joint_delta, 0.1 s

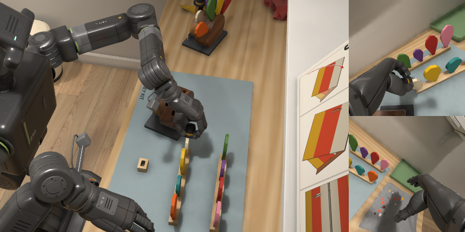R joints 122 65 -72 110 -94 97 -136, 464 -302 292, 0 0 -100, 100 0 0, 96, tips 15 -12 123, 21 106 124, 4 106 125, -13 107 122, -28 104 102. L joints 104 36 -82 108 62 -79 77, 551 72 141, 3 -16 -99, -100 0 -3, 21, tips 17 -31 124, 22 -67 125, 5 -66 126, -10 -40 66, -21 -39 60. Torso joints 184. Base. Camera 634 -600 1073, -12 61 -78, 98 19 0

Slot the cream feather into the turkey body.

L499501499501500501499516t497505500i498485501m500490500r500499499l500500500 B500500500
